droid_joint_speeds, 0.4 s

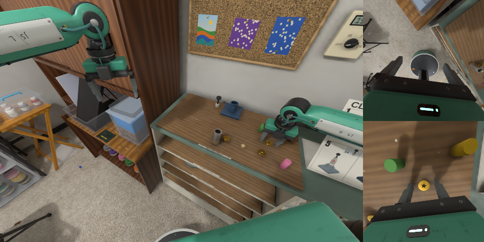R joints 97 91 -105 119 -101 81 -109, 435 -516 886, 8 -9 -99, -67 -74 1, 56. L joints 117 31 -96 95 -67 96 -117, 570 120 1139, 0 0 -100, 0 -100 0, 110. Torso joints 584. Base. Camera 136 -19 1381, 72 -15 -68, -20 -98 0

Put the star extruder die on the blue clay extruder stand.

[0.00, 0.00, 0.00, 0.00, 0.00, 0.00, 0.00, 0.74, 0.00, 0.00, 0.00, 0.00, 0.00, 0.00, 0.00, 0.00, 0.000, 0.000, 0.000, 0.000]
